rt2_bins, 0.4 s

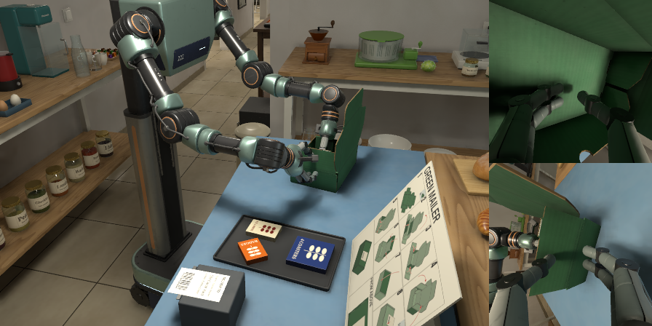R 634 -170 108, 21 83 -52, 27 -56 -79, 41, tips 0 -32 145, 12 26 147, -12 26 147. L 622 -1 27, 7 -55 -83, 9 -83 56, 20, tips 0 19 146, 12 -18 147, -12 -18 147. Base. Camera 979 -1244 734, -41 77 -48, 89 46 -3

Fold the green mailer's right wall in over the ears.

0 132 157 118 123 127 126 135 128 120 127 128 135 128 128 135 128 128 128 128 128 128 128 185 128 128 128 128 128 128 128 128 128 128 128 128
